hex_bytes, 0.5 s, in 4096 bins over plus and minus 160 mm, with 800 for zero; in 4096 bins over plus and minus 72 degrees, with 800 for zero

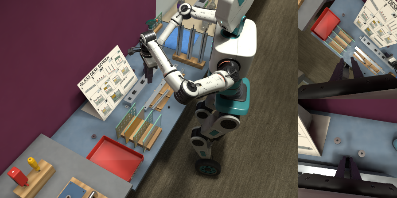R -36 1370 1426, -30 94 17, 49 0 87, 15. L -9 988 961, 0 100 0, -35 0 94, 28. Base. Camera 2108, -1 77 64, 100 1 0

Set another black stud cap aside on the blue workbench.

8F27FE56E800800800FFD800800800800800800C78800800800
